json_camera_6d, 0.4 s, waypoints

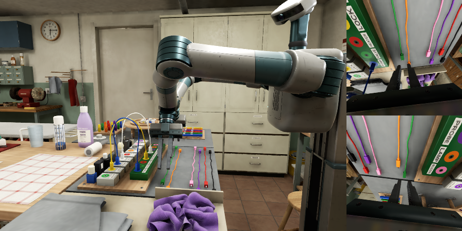R 14 129 1257, 9 73 67, -99 -3 16, 22. L -35 190 841, -5 90 -42, 99 1 -10, 22. Base. Camera 387, 0 -99 -16
{"right": {"position": [0.014, 0.129, 1.257], "rotation": [-0.137, 0.678, -0.722, -0.986, -0.026, 0.163], "gripper": 0.022}, "left": {"position": [-0.035, 0.190, 0.841], "rotation": [0.089, 0.426, 0.900, 0.995, 0.012, -0.104], "gripper": 0.022}, "base": [0.000, 0.000, 0.000]}

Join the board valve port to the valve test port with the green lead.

{"right": {"position": [0.018, 0.167, 1.269], "rotation": [-0.097, 0.741, -0.665, -0.992, -0.016, 0.127], "gripper": 0.022}, "left": {"position": [-0.039, 0.233, 0.851], "rotation": [0.098, 0.501, 0.860, 0.992, 0.019, -0.124], "gripper": 0.022}, "base": [0.000, 0.000, 0.000]}
